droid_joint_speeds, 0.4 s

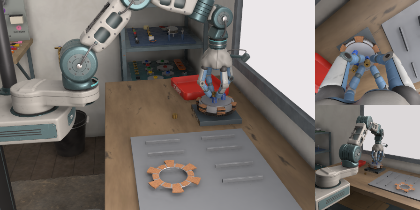R joints 13 -20 36 79 0 66 172, 675 21 110, 0 0 -100, -96 -27 0, 27, tips 0 -23 157, 23 0 157, 0 23 157, -23 0 157. Torso joints 533. Base. Camera 355 -1121 582, 9 91 -41, 99 -11 -2

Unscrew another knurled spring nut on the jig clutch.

[0.01, -0.01, 0.01, -0.01, 0.00, 0.00, -0.10, 0.90, 0.000, 0.017, -0.001, -0.013, 0.000, 0.000, 0.000, -0.012, -0.001, 0.014, 0.000, -0.001, 0.000, 0.000, 0.000, 0.000]
